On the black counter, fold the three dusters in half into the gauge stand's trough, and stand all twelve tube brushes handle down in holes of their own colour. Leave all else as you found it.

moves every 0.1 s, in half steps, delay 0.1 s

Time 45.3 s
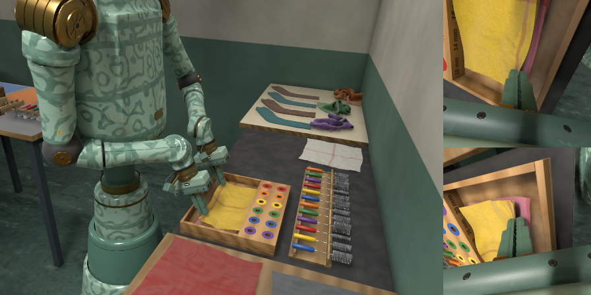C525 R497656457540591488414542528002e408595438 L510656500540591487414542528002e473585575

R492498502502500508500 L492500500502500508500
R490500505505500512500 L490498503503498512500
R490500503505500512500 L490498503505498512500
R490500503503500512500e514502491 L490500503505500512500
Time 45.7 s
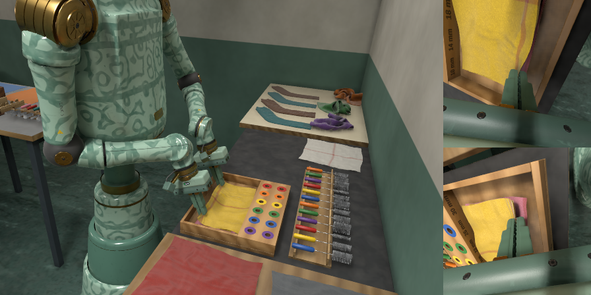C525 R495656458535593489412537529002e409595438 L509656500535593488411537528002e474585575

R492498502503500512500e517504483 L490500503505500512500
R494500502502500508500
hold
hold
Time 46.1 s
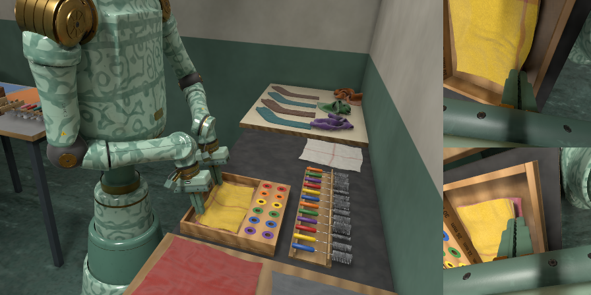C525 R494656458528596491409530529002e412596436 L507656501528596491409530529002e475585574

hold
R504498498500500500512 L504498500500500500512
R508496496 L508498498
hold
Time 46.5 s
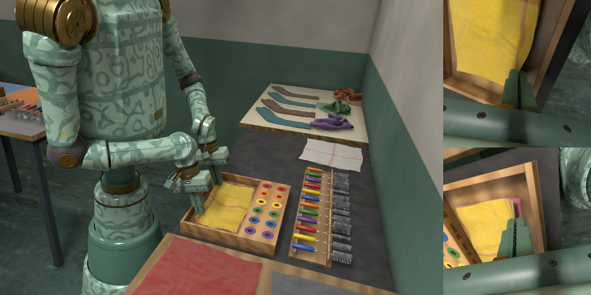C525 R494656458528596491409529529002e412596436 L507656501528596491409530529002e475585574

L502498500
R500500500
hold
hold
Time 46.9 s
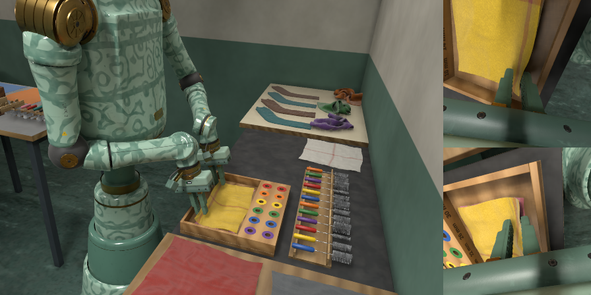C525 R495655458528596491409529529014e412596436 L508655500528596491409529529014e475585574

R496494502 L498494502
R492488502 L492488502
R490482503 L490482503
R492476502 L492476502
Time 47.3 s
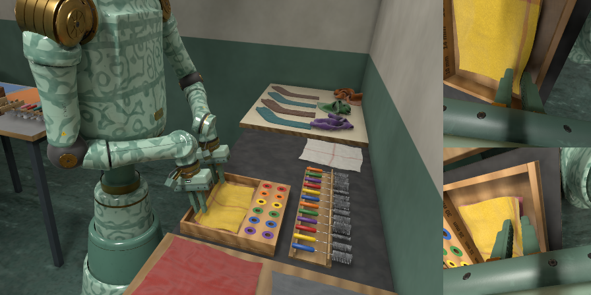C525 R494654458528596491409529529014e412596436 L508654501528596491409529529014e475585574

R496472500 L496472500
R502470500500500502508 L500470498500500502508
R510468495502500506500 L510468495502500506500
R522466493505500512506e544504490 L522468493505500512514
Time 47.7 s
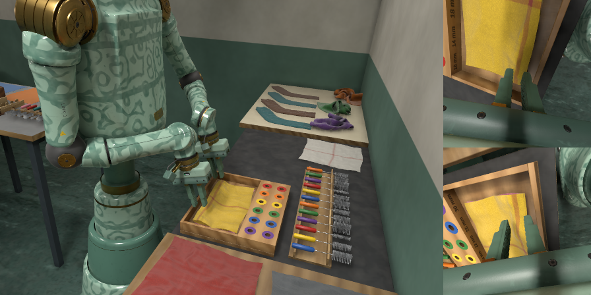C525 R493648458527596491409528529022e411596436 L507648501527596491409529529022e475585576

R535466488505500520500e571504484 L535468488507500520500
R543468484507500524500e587500481 L543468486507500524500
R541472486507500520500 L541470486505500520500
R530478490505500516500 L529478488505500516500
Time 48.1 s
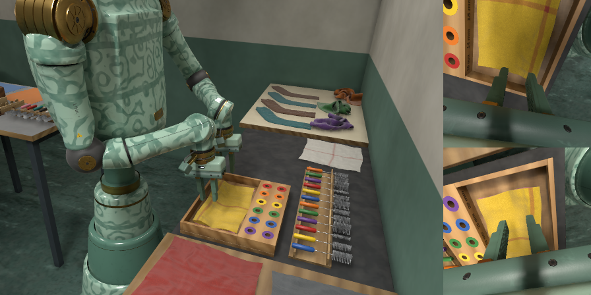C525 R500642456516599495406516530028e424596433 L514642499516599495406516530028e482583571

R514486497 L514488495
R504494500502500502503 L504496498500500502503
L500500500500500500500
R500500500500500500500
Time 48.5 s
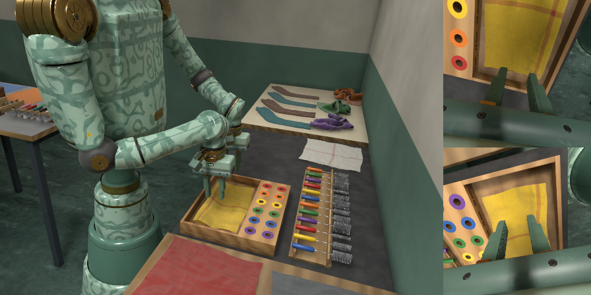C525 R504638455509600498405509531031e432596432 L518639497508600497405509531031e487582567

hold
hold
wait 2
B501503500
B502508500
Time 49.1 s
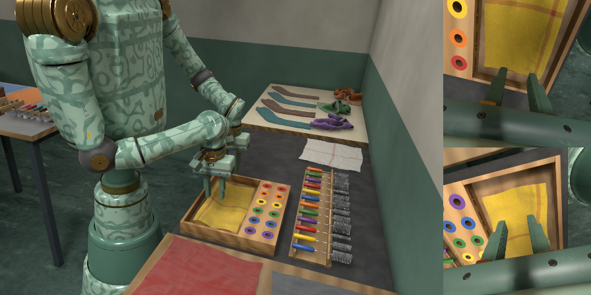C525 R504639455508600498405509531031e432596432 L518639497508600497405509530031e487582567

B503514499
B504519498
B505525498
B506530498
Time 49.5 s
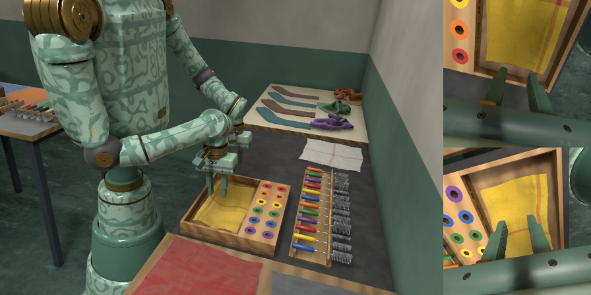C525 R506639458508600498405509531031e434596437 L519639501508600497405509531031e489582572

L500498502 B507535498
B509540498
B510545497
B510548497
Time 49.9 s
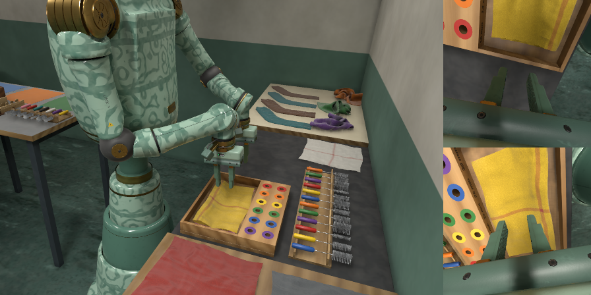C525 R512639472508600498405509531031e440596450 L526638515508600497405509531031e496582585

B511552497
B512555497
B512558496
B513560496
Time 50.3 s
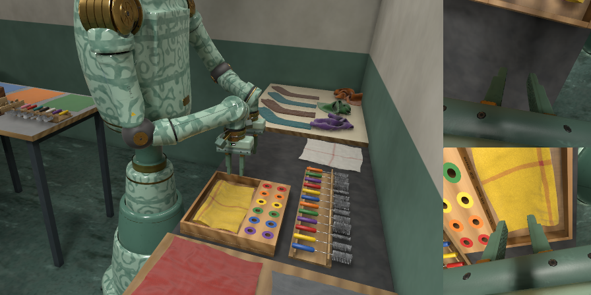C525 R521639492508600498406509532031e449596470 L536638535508600497406509532031e506582605

B513562496
B514563496
B514563496
B514563496
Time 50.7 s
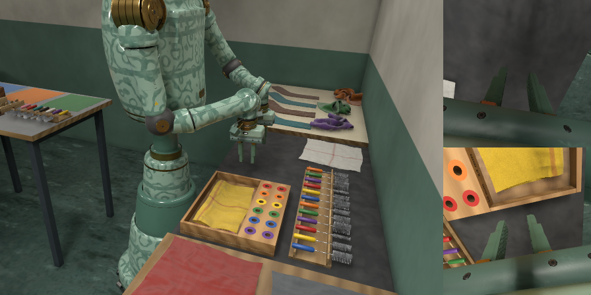C525 R533639516508600497406509534031e460596495 L548638558508600497406509533031e519582628

B513563496
B513563496
B513561496
B513559496
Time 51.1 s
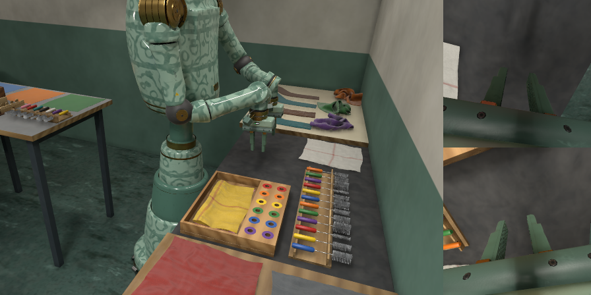C525 R544639540508600497407509535031e472596519 L560638582508600497407509534031e532582652

B512557496
B512554497
B511550497
B510546497
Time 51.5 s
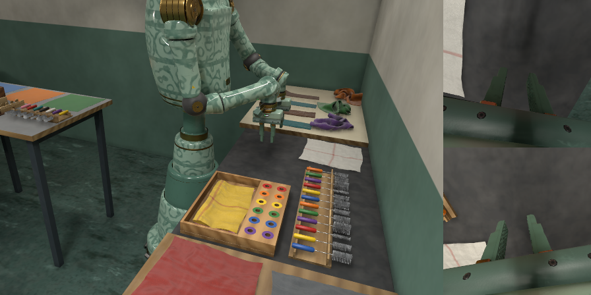C525 R554639559508600497407509536031e483596542 L570639600508600497407509535031e544582674

B509542497
R498500498 B508538498
B507533498
B506528498
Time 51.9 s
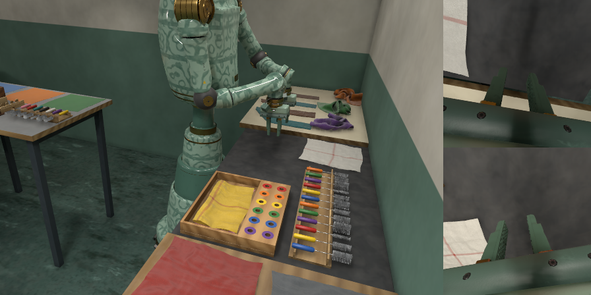C525 R563639575508600497407509536031e491596558 L579639617508600497407509536031e554582690

B504523498
B503517499
B502511500
hold
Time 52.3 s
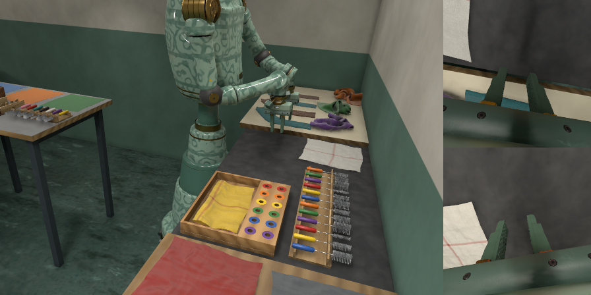C525 R569639586508600497407509537031e495596568 L585639628508600497407509537031e559582699

hold
hold
hold
hold
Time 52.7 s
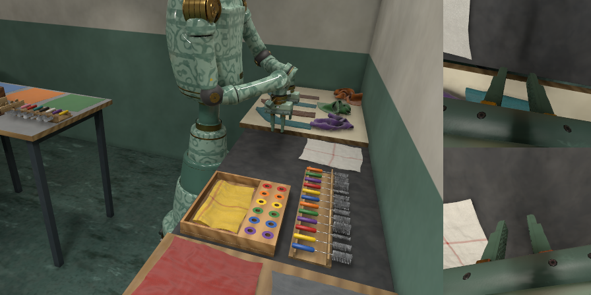C525 R569639587508600497407509537031e496596569 L585638628508600497407509537031e559582700

R514506495500500502497 L516506495500500502497
R529514488502500504500 L531514488502500504500
R547522481502500506500 L547522481502502506497
R559528479502502506494 L559528477502502506494
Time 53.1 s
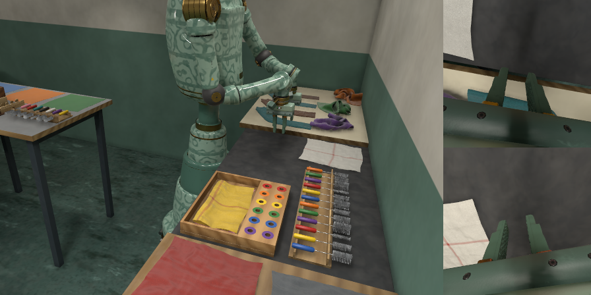C525 R572640586507600498407507537028e499595569 L589640628507600498407507537028e561581698

R559530477502502506500e560482505 L561530477502500506500
R555530477502500504497e558478501 L557528479502500504497
R551528479502500504500e556476503 L551528479500500504500
R547528481500500502497e554476505 L547528479500500504497
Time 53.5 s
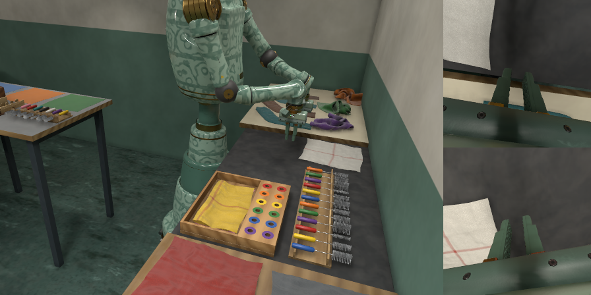C525 R583646582502600499407502538019e512591571 L600646624502600499407502537019e565579686

R543528484500500502500 L543528484
R539528484 L539528484
R535528486 L535528486
R531528486 L531526486
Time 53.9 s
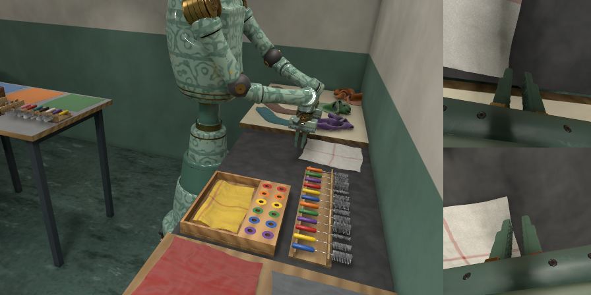C525 R594653578499600500407499537016e523585572 L611653619499600500407499537016e569576675

R525524489 L527526489
R520522491 L522524491
R512520493 L510520495
R504518498 L502518498
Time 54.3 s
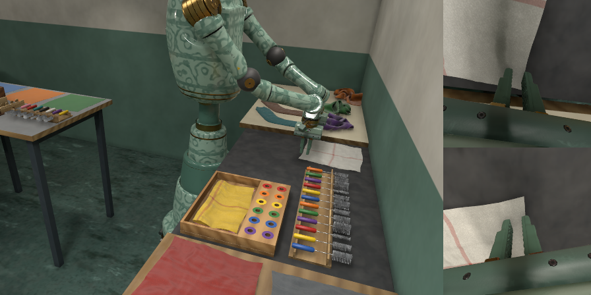C525 R599659576499600500407499538016e532579572 L616658617499600500407500537016e570572663

R500514500 L500514500
R498512500 L500512500
R498508500 L500508500
R500506500 L500506500
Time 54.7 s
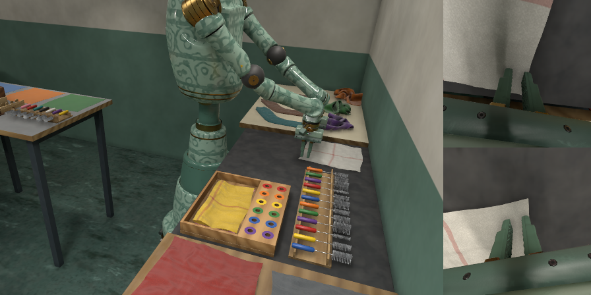C525 R600662575500600500407500538016e535577572 L617662617500600500407500537016e569570657

R500502500
hold
hold
R496502500 L496504502
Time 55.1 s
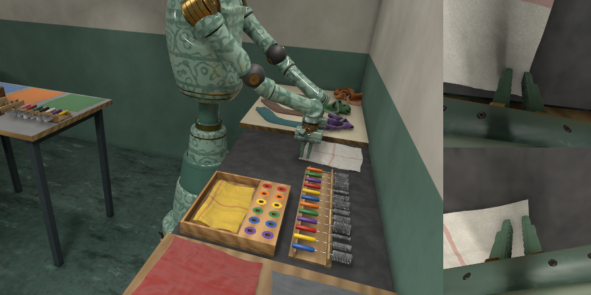C525 R600663575500600500407500538016e535576572 L617662617500600500407500538016e569569655

R492502502 L490504503
R486502503 L484504505
R478502505 L476504507
R472502505e466528496 L470504508
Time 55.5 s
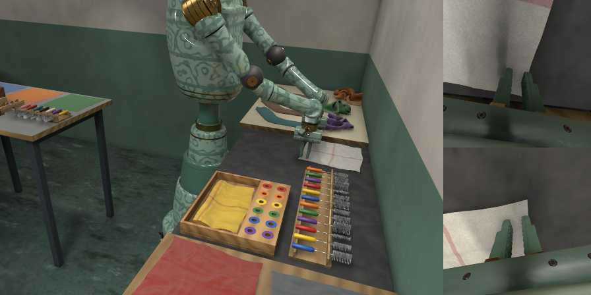C525 R599663575500600500407500538016e533578573 L616662617500600500407501537015e569572659

R468502506e464528494 L466504508
R468502508e462526496 L466504510
R466502508e462524498 L464504510
R464502508e462524494 L462504510
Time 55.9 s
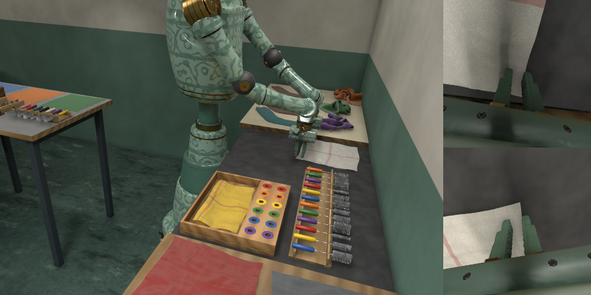C525 R594663576500600500407500538016e525584572 L612662618501600500407501538016e567576667

R462502510e462522494 L460504510
R460502510 L458504510
R458502510 L457504512
R458502508 L455504512
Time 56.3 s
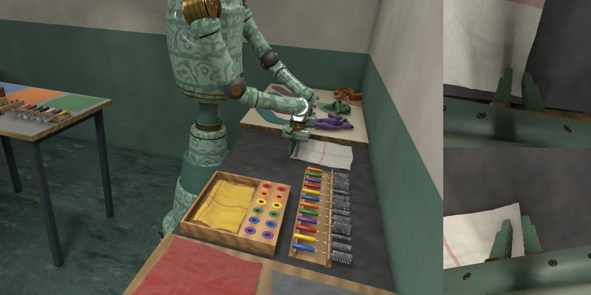C525 R586663578500600500407501538016e517589571 L604662619501600500407501537016e564580674

R454502510 L453504513
R452502511 L451504513
R451502513 L449504513
R449502513e452514495 L447502513
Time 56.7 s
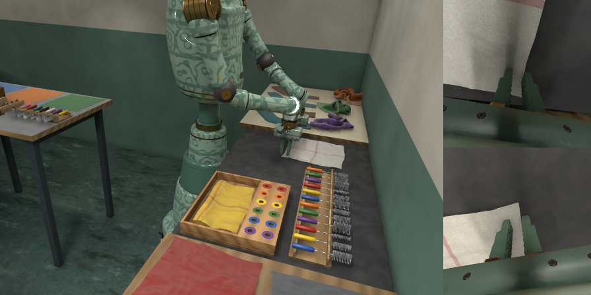C525 R578663580501600500407501538016e507593572 L595662621501600499407501537016e560583681

R449502511 L447502515
R456502508 L455502512
R468502508 L466502510502502502500
R482502505 L482502505
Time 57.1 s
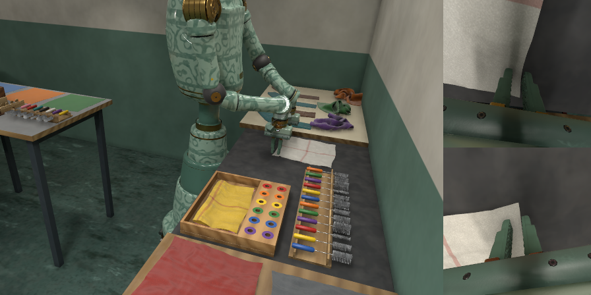C525 R568663582501600500407501538016e498595571 L585663624501600499407501537016e556586687

hold
hold
R498498500 L494498502
R498492500 L496494500
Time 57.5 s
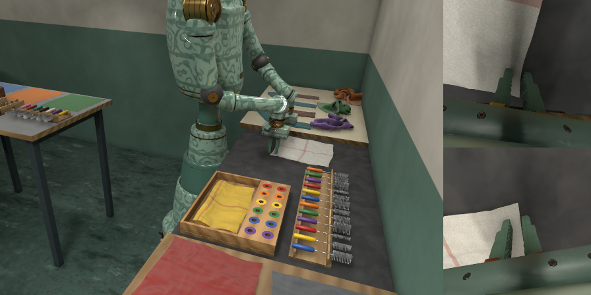C525 R566663583500600500407501538016e496595571 L584663624500600500408500538016e555586688

R500482500 L500486500
R506476500500500500516 L508478498500500500516
R526472493 L526472493
R545472486500500500514 L543470486500500502511
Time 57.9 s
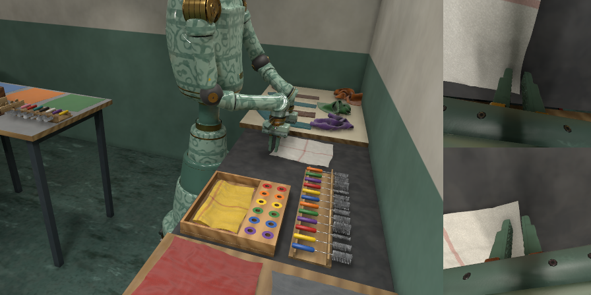C525 R566660583500600500407500538024e496595571 L584660624500600500408500538027e556586688

R555482481 L555478483
R557494481502500502505 L557492481500500500505
R557498479 L555498479
R557500477500500500504 L557500477500500500504
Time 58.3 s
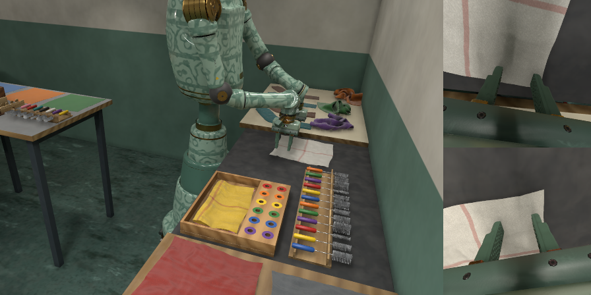C525 R576656580500600500407500537043e506593570 L593656621499600500408499538043e561583683

R557502475 L559502475
R555502475498500498503 L557504475
R545502480 L545504480
R531502486 L529502486
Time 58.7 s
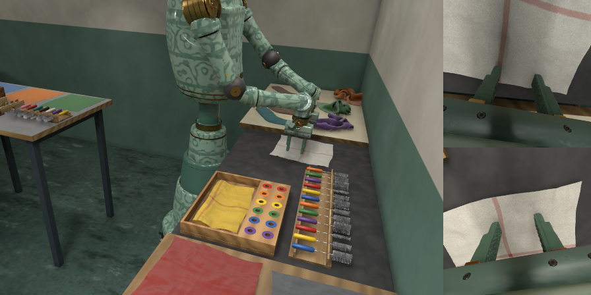C525 R589657574499600500407499538050e519588570 L607656616498600500408498538047e566577671

R516502493 L516500493
R504500498 L504500498500500498503
hold
hold
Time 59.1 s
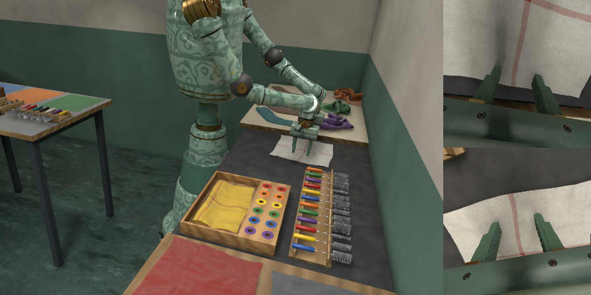C525 R594657572500600500407500538050e524585570 L611657614499600500408499538050e568575665

hold
hold
R500504500 L500504500
R500510500 L500510500
R500514500 L500514500
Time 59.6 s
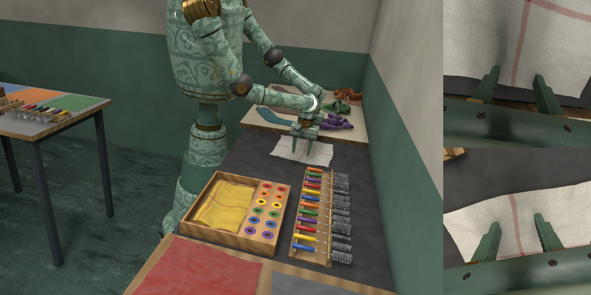C525 R594657572500600500407500538050e524585570 L611657614499600500408499538050e568575665

R498516500 L498516500
R498516500 L498516500
R498514500 L500514500
R500512500 L500510500
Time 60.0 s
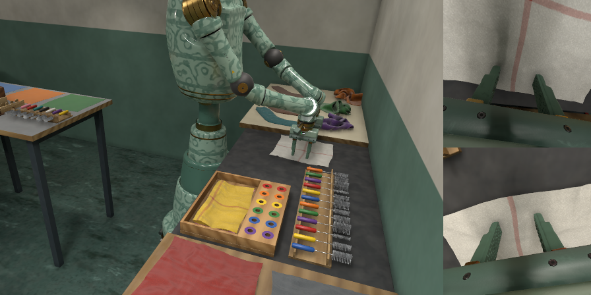C525 R594661572500600500407500538050e525584570 L611661614499600500408499538050e567574662

R500510500 L498508500
R500506500 L498506500
L498506500
hold
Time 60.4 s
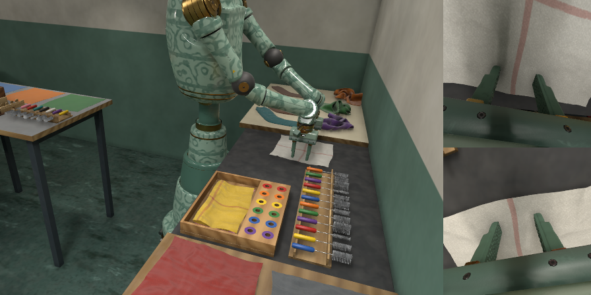C525 R594663572500600500407500538050e526584571 L611662614500600500408499538050e567574660

hold
R500504500502500502492 L498504502500500502493
hold
hold
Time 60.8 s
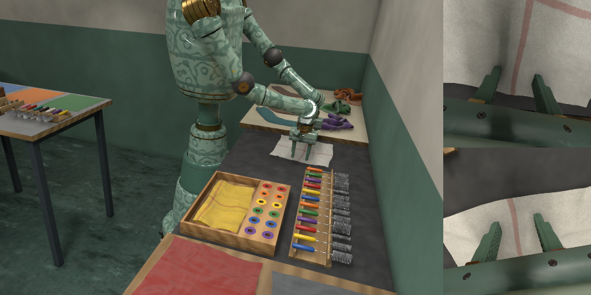C525 R594663572500600500407500538050e526583571 L611662614500600500408500538048e567574660

hold
R498504502500500502496 L498504502500500502495
hold
R496504502
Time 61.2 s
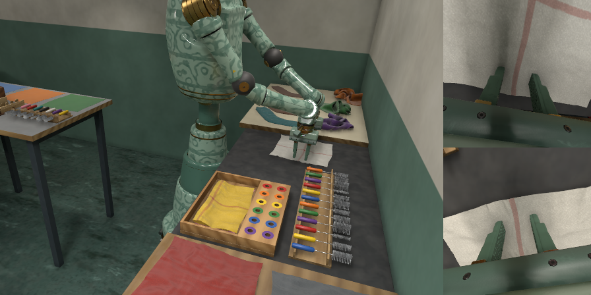C525 R594663572500600500407500538039e526583571 L611662613500600500408500538038e567574660

hold
R496504502500500500493 L496504502500500502494
hold
hold
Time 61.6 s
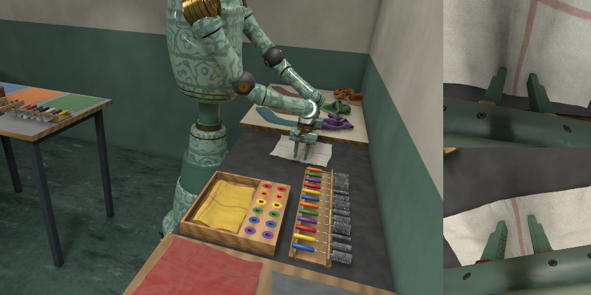C525 R594663572501600500408501538032e526583571 L611662613500600500408500538032e567574660

hold
hold
R496504502500500502495 L496504502502498502494
hold
hold
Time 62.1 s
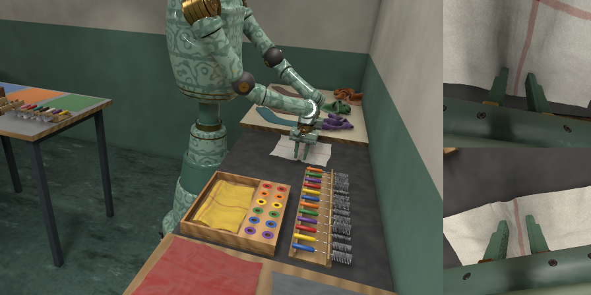C525 R594663572500600500408500538027e526583571 L611662613500600500408500538027e567574660

hold
R496504500502500502493 L496504504500500500494
hold
hold
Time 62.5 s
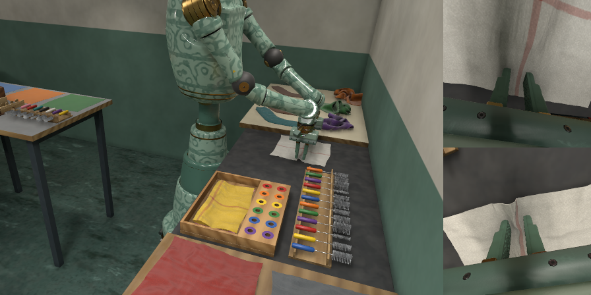C525 R594663572500600500408500538021e526583571 L611662613500600500407500538021e567574660

hold
R496504500500498502495 L496504502502500502495
hold
L496504502500500502500
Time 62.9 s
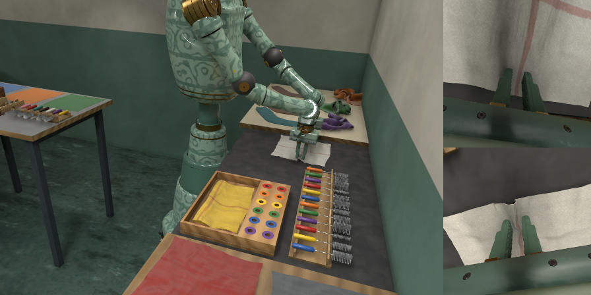C525 R594663572500600500407500538016e526583571 L611662613500600500407500538016e567574660

hold
R496504502500500500494 L496504504500500502494
hold
R496504502500500502500
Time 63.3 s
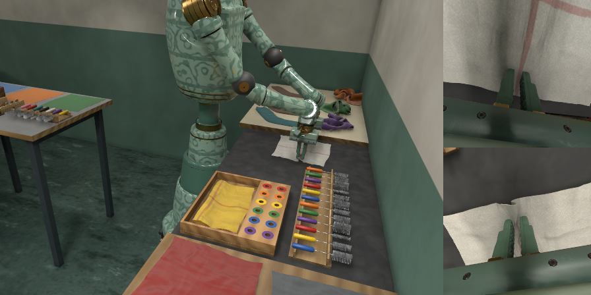C525 R594663572500600500407500538011e526583571 L611662613500600500407500538011e567574660

hold
hold
hold
R496504500500500500497 L496504502502500500497
R496504500500500500497
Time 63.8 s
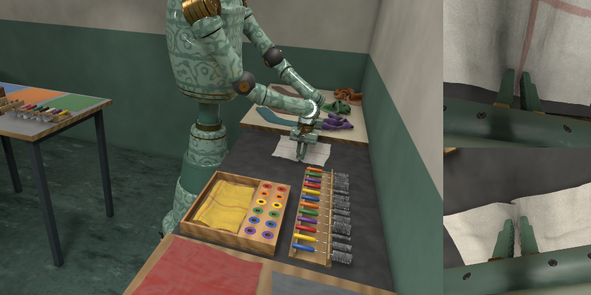C525 R594663572500600500407500538011e526583571 L611662613500600500407500538011e567574660

R496504500500500502500 L494504504500500502500
hold
R496504500500500502495 L496504504500500502495
hold
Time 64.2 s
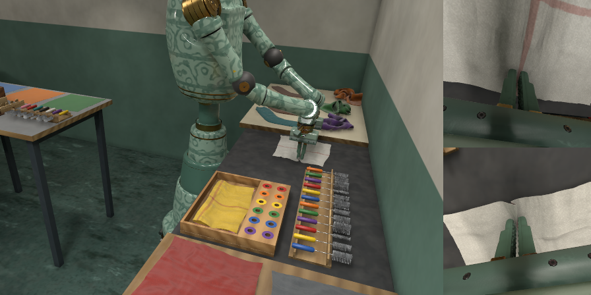C525 R594663572500600500407500538006e526583571 L611662613500600500408500538005e567574661

hold
hold
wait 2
R496500500500500500510e496504492 L496498502
R496498500500500500518 L496492502502500500512
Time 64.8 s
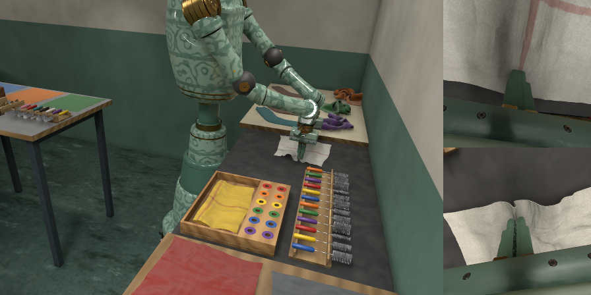C525 R594663572500600500407500538002e526583571 L611662613500600500408500538000e567574660

R496496500 L498490502
R496492502500500500513 L498490502500500500522
R492490502 L496494502
R488492505500500500517 L496496502500500500521
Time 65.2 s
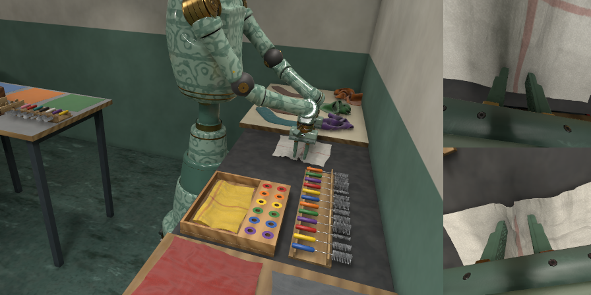C525 R594662572500600500407500538033e525584570 L611661614500600500408500538034e567575663

R488494505 L494498502
R490494505
hold
L498500500
